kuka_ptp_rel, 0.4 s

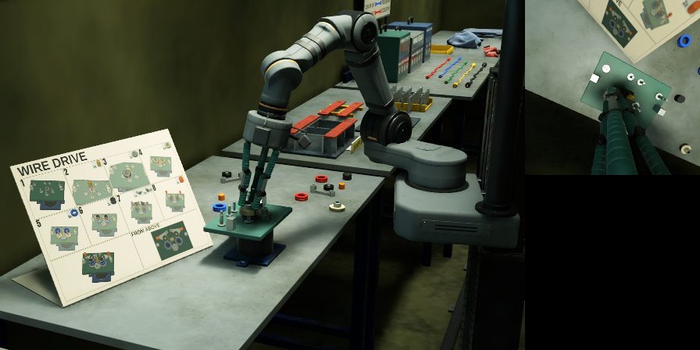R joints 35 -85 21 95 -23 60 -20, 479 220 141, 21 11 -97, 83 -54 12, 21. Torso joints 717. Base. Camera 181 1736 699, 17 -94 -31, -98 -18 1

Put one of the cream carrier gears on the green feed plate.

PTP_REL {A1 0.57, A2 -0.77, A3 0.69, A4 1.21, A5 0.41, A6 -2.27, A7 1.25}
GRIP(11.5)
